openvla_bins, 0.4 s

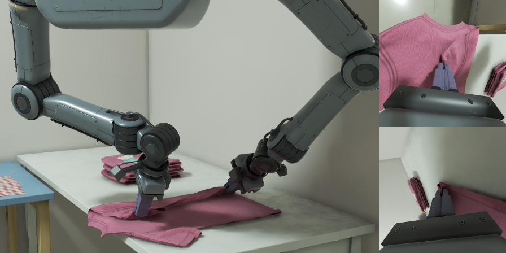R 113 168 1640, -40 46 79, 28 88 -37, 4. L -116 199 1422, -24 79 56, -26 -61 75, 3. Base. Camera 437, 0 -99 -15

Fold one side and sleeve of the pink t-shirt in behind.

128 128 128 128 128 128 54 128 128 128 128 128 128 53 128 128 128
